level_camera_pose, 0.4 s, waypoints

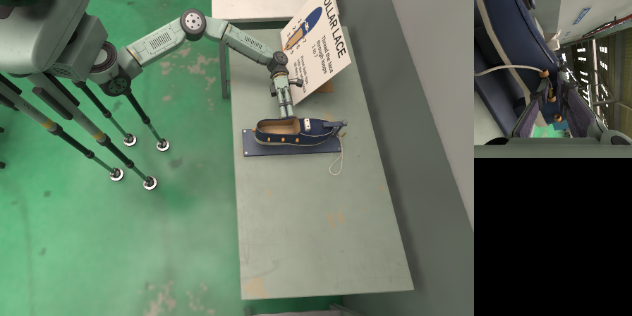R 192 899 522, 10 1 -99, -24 -97 -3, 15. Base. Camera 1024, 0 93 36, 100 0 0
R548725380510501401476403497015 B500500500

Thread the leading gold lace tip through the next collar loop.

R545725380510500401463407496018
